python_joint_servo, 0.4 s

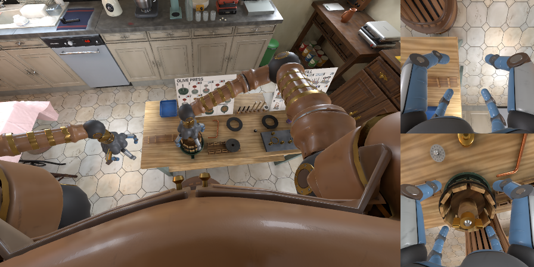R joints 21 77 -121 116 63 -69 -106, 451 18 931, 0 0 -100, -88 -48 0, 160, tips 0 -90 179, 89 0 179, 0 90 179, -90 0 179. L joints 79 89 -134 126 59 -56 12, 407 417 933, 0 0 -100, -70 71 0, 118, tips 0 69 179, 68 0 179, 0 -69 179, -69 0 179. Torso joints 521. Base. Camera 97 -3 1743, 42 -5 -91, -11 -99 0
right.servo_j([0.367, 1.346, -2.106, 2.017, 1.106, -1.210, -1.843])
right.gripper.move(0.160)
right.move_thumb(0.000, -0.090, 0.179)
right.move_index(0.089, 0.000, 0.179)
right.move_middle(0.000, 0.090, 0.179)
right.move_ring(-0.090, 0.000, 0.179)
left.servo_j([1.382, 1.561, -2.345, 2.207, 1.037, -0.979, 0.203])
left.gripper.move(0.118)
left.move_thumb(0.000, 0.069, 0.179)
left.move_index(0.068, 0.000, 0.179)
left.move_middle(0.000, -0.069, 0.179)
left.move_ring(-0.069, 0.000, 0.179)
torso.move(0.521)
base.move(0.000, 0.000, 0.000)

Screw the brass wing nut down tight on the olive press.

right.servo_j([0.390, 1.387, -2.064, 2.076, 1.146, -1.247, -1.814])
right.gripper.move(0.138)
right.move_thumb(0.000, -0.076, 0.179)
right.move_index(0.077, 0.000, 0.179)
right.move_middle(0.000, 0.079, 0.179)
right.move_ring(-0.078, 0.000, 0.179)
left.move_index(0.069, 0.000, 0.179)
